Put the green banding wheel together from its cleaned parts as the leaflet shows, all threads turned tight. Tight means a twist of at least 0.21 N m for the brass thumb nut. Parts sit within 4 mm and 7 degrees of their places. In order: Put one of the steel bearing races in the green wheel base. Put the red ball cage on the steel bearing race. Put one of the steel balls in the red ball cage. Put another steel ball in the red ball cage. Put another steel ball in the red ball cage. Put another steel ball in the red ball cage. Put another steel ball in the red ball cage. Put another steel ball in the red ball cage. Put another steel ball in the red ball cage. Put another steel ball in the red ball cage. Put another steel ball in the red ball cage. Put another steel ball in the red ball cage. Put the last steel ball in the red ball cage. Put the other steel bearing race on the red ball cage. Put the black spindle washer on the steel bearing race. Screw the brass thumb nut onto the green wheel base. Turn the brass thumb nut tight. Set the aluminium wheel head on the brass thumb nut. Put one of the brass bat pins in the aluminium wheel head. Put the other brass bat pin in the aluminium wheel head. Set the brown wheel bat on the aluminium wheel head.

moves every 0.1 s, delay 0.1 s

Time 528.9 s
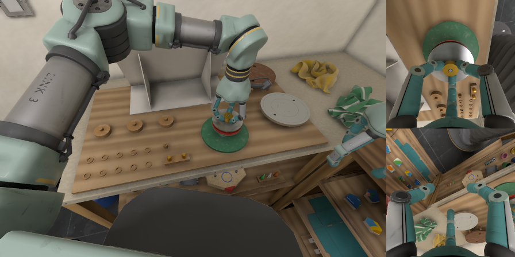C550 R583577295500600500434500575072t500457646i538522646m462522646e638545263 L527598345501600500554500416024t500520647i516487647m482494645e459528329 E508550

L499497500501520501500
Li487525487m525497489
L498498500500504500500
Lt499484492i484520487m526496488
L498497501
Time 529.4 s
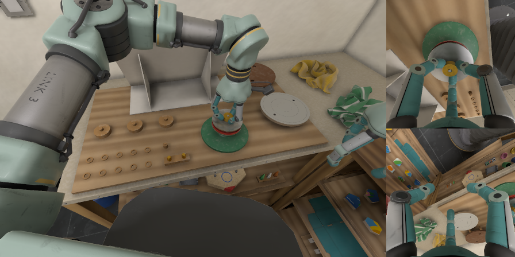C550 R583577295500600500434500575072t500457646i538522646m462522646e638545263 L527598345500600500536500407024t500519646i520492647m481495646e459527329 E508550

hold
hold
L499497501501509500500t499484492i482518488m526496489
L499497501501517500500
L498497501501525500500
L498497501500526500500
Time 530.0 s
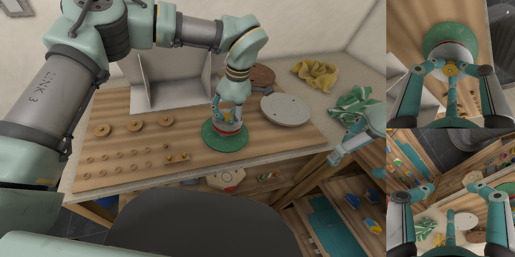C550 R583577295500600500434500575072t500457646i538522646m462522646e638545263 L527598345501600500529500404024t500519646i519491647m481494646e459527329 E508550

L499498500500520500500
L499498500500512500500
hold
Li484521487m523501489
L499498500
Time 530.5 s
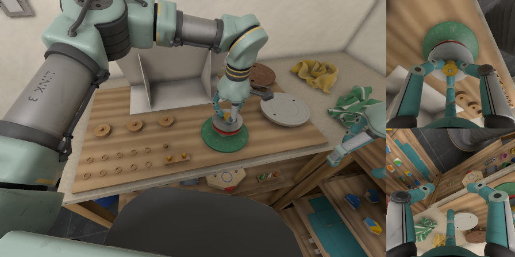C550 R583577295500600500434500575072t500457646i538522646m462522646e638545263 L527598345500600500505500400025t500520647i518489647m483490646e459526329 E508550

L499498500501502500500
L499498500501509500500
L499498500500517500500
L499498500500524500500
L499498499500526500500i484523487m520502491
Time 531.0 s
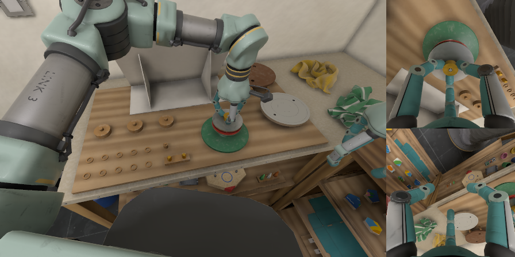C550 R583577295500600500434500575072t500457646i538522646m462522646e638545263 L527598346500600500495500400025t500521647i518489647m487487645e459526329 E508550

L499498498500520500500m516506492
Lt500482491i483518487m517507491
L499498499500505500500
hold
L498498499t500482492i482516488m519507491
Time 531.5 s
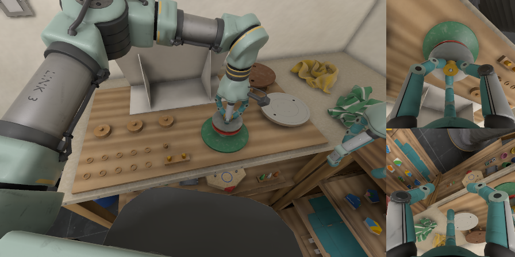C551 R583577295500600500434500575072t500457646i538522646m462522646e638545263 L527598345500600500474500403025t500521647i519493646m485488646e460526328 E508550

hold
L498498499500507500500m518508491
L498498499500513500500
L498498499500521500500
L498498499500525500500
L498499499500520500500
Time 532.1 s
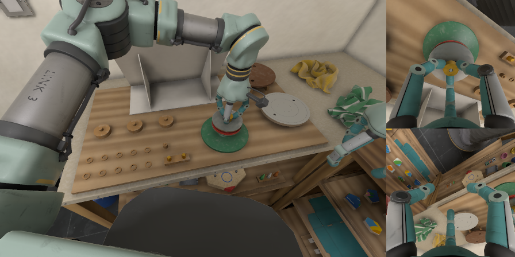C551 R583577295500600500434500575072t500457646i538522646m462522646e638545263 L527598345500600500464500407025t500521647i518491646m483490646e460525328 E508550

hold
hold
hold
Lt500481491i484522487
R499499499500499500500 Lt500486494i485513491m514504494
R499499499500492500500 Lt500495498i496506498m505501498
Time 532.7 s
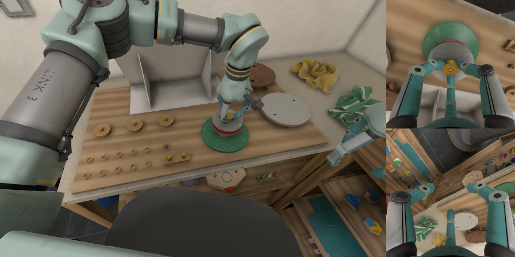C551 R583577295500600500434500575072t500457646i538522646m462522646e638545263 L527598345500600500449500414025t500521647i517488647m483491646e460525328 E508550

R499499499500483500500 Lt500501500i501500500m500499500
R499499499500469500500 L498498499t500502500i502500500m499498500
R498500499500457500500 L499497499t500503500i503500500m498498500
R498500499500446500500 L499494499t500504500i504499500m497498500
R498500499500440500500 L499491498t500511499i511496499m490494500
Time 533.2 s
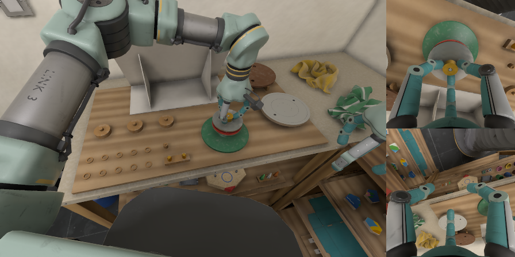C551 R583577295500600500415500552072t500457646i538522646m462522646e639544262 L527598345500600500448500414030t500523647i519486647m481490646e460525328 E508550

R499500499500436500500 L499484498500499499500t500518499i517492499m483490500
R499500499501435500500 L498479499500494499500t500517500i515492500m484490501
R499501499501435500500 L499480499500481500500t500510500i510495500m489493500
R499500499501435500500 L499486500500465500500
R499501499500435500500 L499492499500451500500e501503501
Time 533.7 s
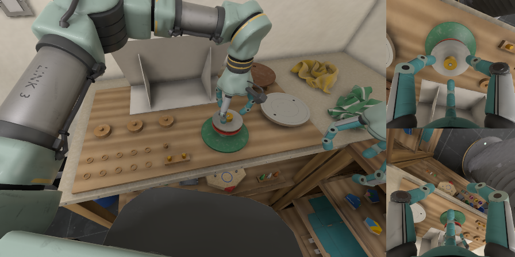C550 R583578295500600501407500464072t500457646i538522646m462522646e639541260 L527592345501600500454500411069t500543647i536479647m464480647e459522327 E508550

R499500499500435500500 L499495499500443500500
R498500499500439500500 L498495499500440500500
R498500499500444500500 L498495499500439500500
R499500499500455500500 L499494499500441500500
R499499499500466500500 L499495498500445500500
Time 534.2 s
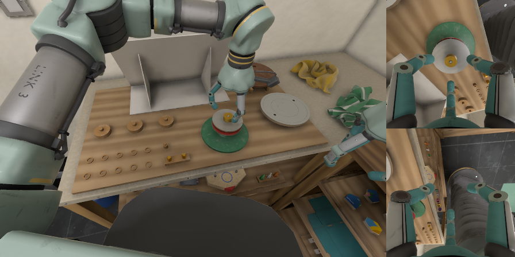C551 R583579295500600500471500404072t500457646i538522646m462522646e639539258 L527590345500600500531500405072t500544646i538478647m462478646e459522327 E508550

R499499499500480500500 L499496498500456500500
L499497499501469500500
L498498499501483499500
hold
hold
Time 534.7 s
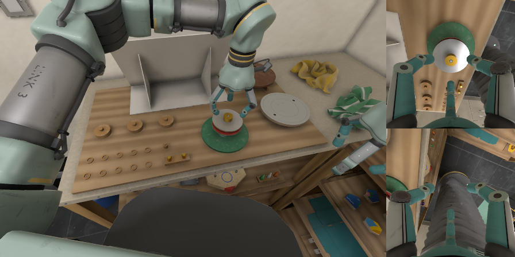C550 R583579295499600500503500400072t500457646i538522646m462522646e639538258 L527589345500600501579500439072t500544646i538478647m462478646e459522327 E508550

L499498499500500500500
hold
hold
L499499499
hold
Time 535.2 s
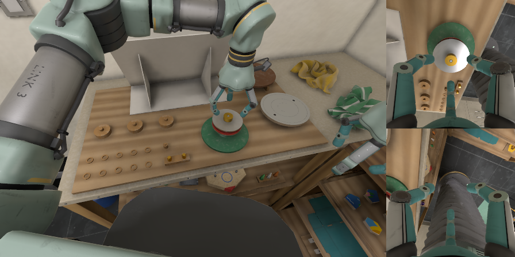C550 R583579295499600500502500400072t500457646i538522646m462522646e639538258 L527588345501600501580500440072t500544646i538478647m462478646e459522327 E508550

hold
R497498499
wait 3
R499499499
hold
B500498501
B502491506
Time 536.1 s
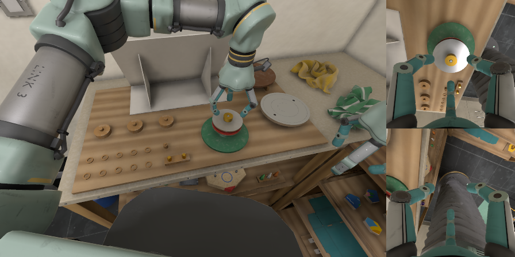C550 R583579295499600500502500400072t500457646i538522646m462522646e639538258 L527589345501600501580500440072t500544646i538478647m462478646e459522327 E508550

B504480513
B507469521
B509459526
B511451532
B513445536
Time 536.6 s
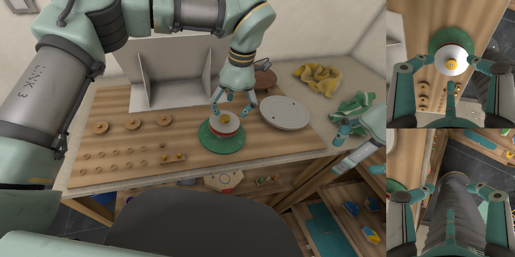C550 R584579296500600500502500400072t500457646i538522646m462522646e641538258 L528588346501600501580500440072t500544646i538478647m462478646e461522328 E508550

B514440540
B515437542
B515435543
B515436543
B514438541
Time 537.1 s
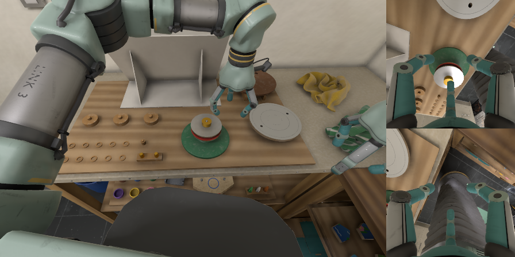C550 R583579295499600500502500400072t500457646i538522646m462522646e639538258 L528589346501600501580500440072t500544646i538478647m462478646e459522328 E508550

B513443538
B512449533
B510457528
B508467522
B505477516
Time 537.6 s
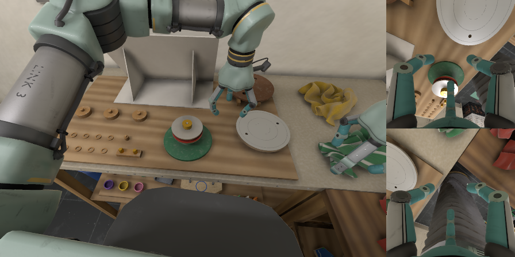C550 R582579295499600500502500400072t500457646i538522646m462522646e638538259 L527589345500600501580500440072t500544646i538478647m462478646e457522327 E508550

B503488508
hold
hold
hold
hold
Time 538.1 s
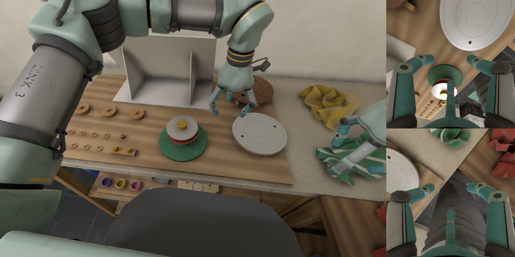C551 R582579295500600500502500400072t500457646i538522646m462522646e639538259 L527588345501600501580500440072t500544646i538478647m462478646e458522327 E508550

hold
R500501505501494502500 L501494499500498499500
R498503512501487505500 L501490497500495496500
R495508525502474510500 L503489494500484487500
R494512537503462514500 L507494489499473478500
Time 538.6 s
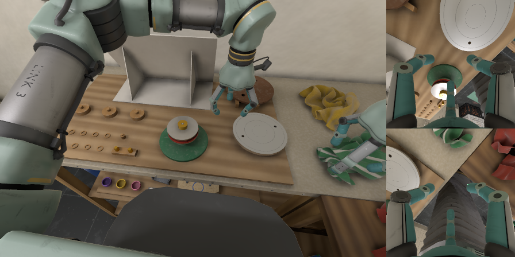C550 R582580298496600500511501401072t500457646i538522646m462522646e639539258 L528587345503600501582498443072t500544646i538478647m462478646e456522328 E508550

R494516548506452517500 L510498486496463470500
R495518554509447519500 L513501484493458466500
R496520557513446521500 L514504485489458464500
R495520557516446522500 L513510485486462466500
R495520556520447522500 L509526489489474476500
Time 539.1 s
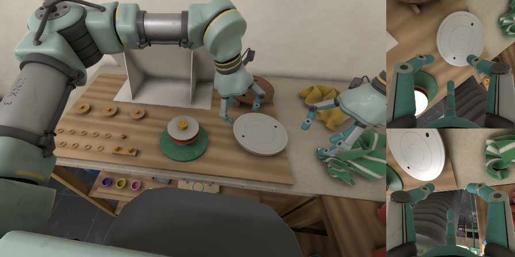C551 R580586316473596498565517426072t500457646i538522646m462522646e638545263 L534586340539592506591461487072t500544646i538478647m462478646e441534331 E508550

R495520555523449521500 L504541493
R495523550524455520500 L501543496498496496500
R496526542522462517500 L500534498
R497527527515475511500 L499518499
R498523513
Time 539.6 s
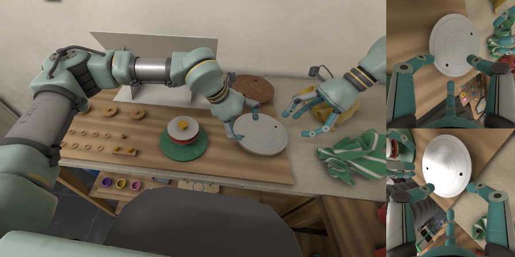C551 R578596339446584496584553493072t500457646i538522646m462522646e632553274 L537600338557582508581443512072t500544646i538478647m462478646e433553331 E508550

R498514502
hold
hold
R499499499
R499499499500500500500
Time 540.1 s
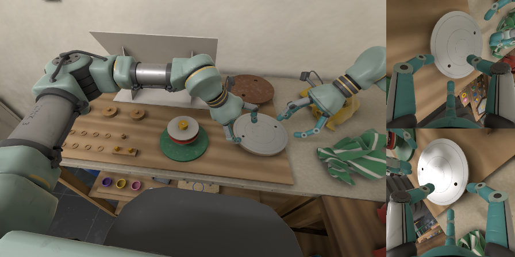C551 R577602342443582496582557506072t500457646i538522646m462522646e631557277 L537602338557582508581443512072t500544646i538478647m462478646e433555332 E508550

hold
hold
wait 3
R498503499 L497504498
R498509500 L496509498
R498516499 L495516498500499500500
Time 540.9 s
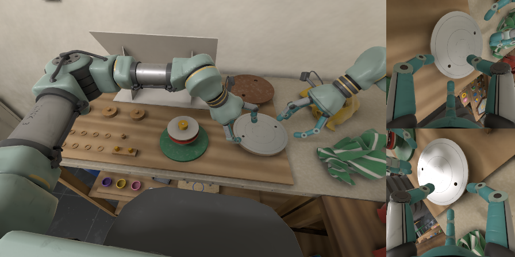C551 R577602342443582496582557506072t500457646i538522646m462522646e631557277 L537602338557582508581443512072t500544646i538478647m462478646e433555332 E508550

R498519500 L495519499
R497520499 L497521499
R496519499 L500520499
R492514498 L505515499
R489508498 L509509500
